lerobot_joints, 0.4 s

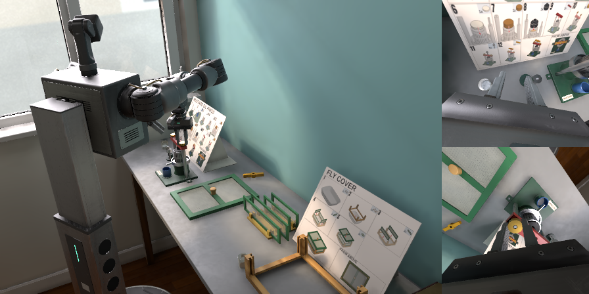R joints 94 5 -108 102 -72 0 160, 456 -39 197, 0 0 -100, -44 90 0, 27. L joints 85 46 -122 89 -13 5 -100, 618 251 148, 39 -55 -74, -82 -58 0, 40. Torso joints 853. Base. Camera -925 -1329 1002, 72 56 -41, 58 -81 -7
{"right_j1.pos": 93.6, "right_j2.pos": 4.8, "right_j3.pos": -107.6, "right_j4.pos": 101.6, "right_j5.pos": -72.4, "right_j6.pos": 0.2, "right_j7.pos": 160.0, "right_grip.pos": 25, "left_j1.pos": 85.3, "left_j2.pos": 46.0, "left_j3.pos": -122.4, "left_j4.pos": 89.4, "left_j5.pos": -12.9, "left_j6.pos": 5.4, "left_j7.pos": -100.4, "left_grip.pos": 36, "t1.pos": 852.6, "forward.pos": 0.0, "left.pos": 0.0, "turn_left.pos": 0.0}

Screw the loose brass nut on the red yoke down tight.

{"right_j1.pos": 95.9, "right_j2.pos": 4.1, "right_j3.pos": -111.1, "right_j4.pos": 102.3, "right_j5.pos": -68.6, "right_j6.pos": 1.2, "right_j7.pos": 126.4, "right_grip.pos": 37, "left_j1.pos": 85.2, "left_j2.pos": 46.0, "left_j3.pos": -122.4, "left_j4.pos": 89.4, "left_j5.pos": -12.8, "left_j6.pos": 5.4, "left_j7.pos": -100.4, "left_grip.pos": 36, "t1.pos": 853.2, "forward.pos": 0.0, "left.pos": 0.0, "turn_left.pos": 0.0}
